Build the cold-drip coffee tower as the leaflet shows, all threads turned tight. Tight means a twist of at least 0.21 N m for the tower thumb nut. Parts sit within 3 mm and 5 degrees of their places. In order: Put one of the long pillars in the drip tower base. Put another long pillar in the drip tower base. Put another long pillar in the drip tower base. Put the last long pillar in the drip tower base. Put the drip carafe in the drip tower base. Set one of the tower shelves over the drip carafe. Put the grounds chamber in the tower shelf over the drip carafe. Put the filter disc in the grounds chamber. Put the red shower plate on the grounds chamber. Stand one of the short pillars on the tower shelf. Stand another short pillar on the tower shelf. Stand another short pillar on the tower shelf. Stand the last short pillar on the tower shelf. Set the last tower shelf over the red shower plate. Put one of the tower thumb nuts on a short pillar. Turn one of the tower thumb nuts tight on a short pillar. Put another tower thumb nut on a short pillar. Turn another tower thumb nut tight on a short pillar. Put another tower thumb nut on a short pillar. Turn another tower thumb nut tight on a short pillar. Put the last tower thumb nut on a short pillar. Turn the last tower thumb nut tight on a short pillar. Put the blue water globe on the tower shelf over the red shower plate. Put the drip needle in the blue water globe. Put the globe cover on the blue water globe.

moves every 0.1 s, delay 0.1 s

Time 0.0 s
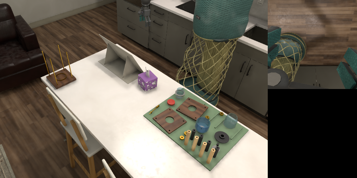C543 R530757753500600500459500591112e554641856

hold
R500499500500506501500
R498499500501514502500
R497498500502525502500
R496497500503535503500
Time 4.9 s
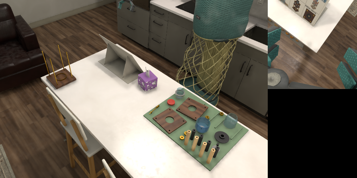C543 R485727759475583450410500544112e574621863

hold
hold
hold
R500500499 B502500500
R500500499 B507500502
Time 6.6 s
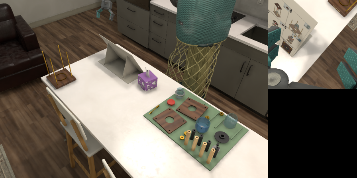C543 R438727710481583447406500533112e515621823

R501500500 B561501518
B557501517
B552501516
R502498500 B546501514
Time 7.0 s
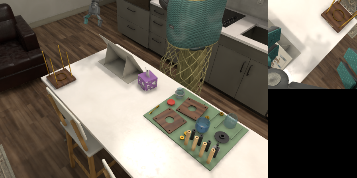C543 R417727683484583446404500528112e487621801

B540501511
B532500509
B523500506
B514500505
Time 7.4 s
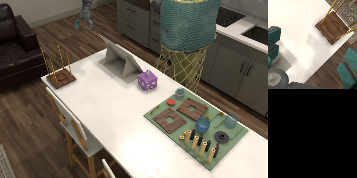C543 R404727665486583446403500524112e470621786

B506500503
B501500505
B500500512
B500500520
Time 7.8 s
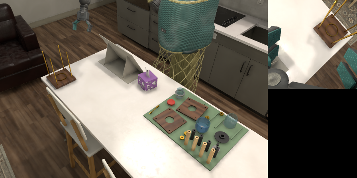C543 R402727661487583445403500523112e466621782

R499501497 B499500529
R500501497 B499500537
R502499498 B500500544
B500500551
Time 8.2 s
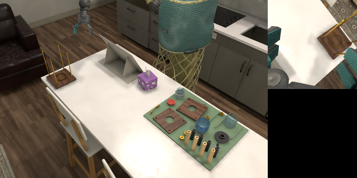C543 R407727644492583444401500515112e460621770

B500500557
B500500563
R501500499 B500500568
R502499499 B500500572
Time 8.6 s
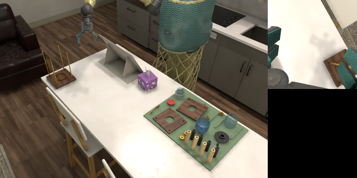C543 R422727610501583444400500497112e453621744

B500500576
B500500579
R501500499 B500500580
B500500580
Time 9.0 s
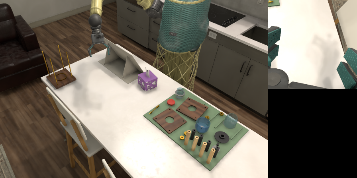C543 R451727571514583446403500474112e450621708

B500500580
B500500580
B500500578
B500500575
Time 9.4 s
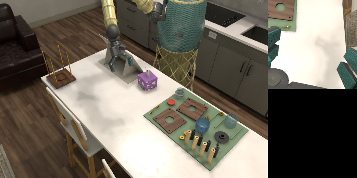C543 R490727537527583451413500451112e456621670

R501499501 B500501571
B500501567
B500501561
R500499501 B500501555
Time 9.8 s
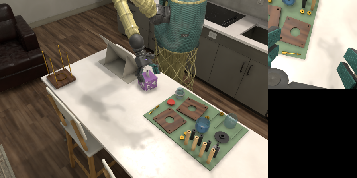C543 R532727517537583458426500433112e469621638

B500501549
B500501542
R499500501 B500501534
B500501526
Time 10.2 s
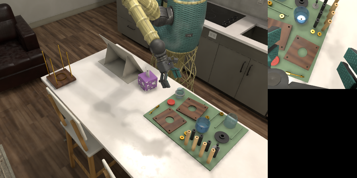C543 R563727508543583464437500423112e482621618

R499499501 B500501518
R498499501 B500501509
hold
hold
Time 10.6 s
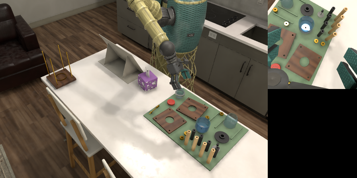C543 R574727506545583467441500419112e487621612

hold
hold
hold
R503504506501492503460 B500500500
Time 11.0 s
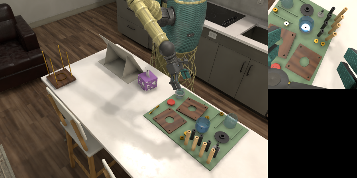C543 R574727506545583467441500419112e487621612

R505510513502483507460
R507518519504473511460e486529482
R509521523505464514460e491532475
R505522519503460516469
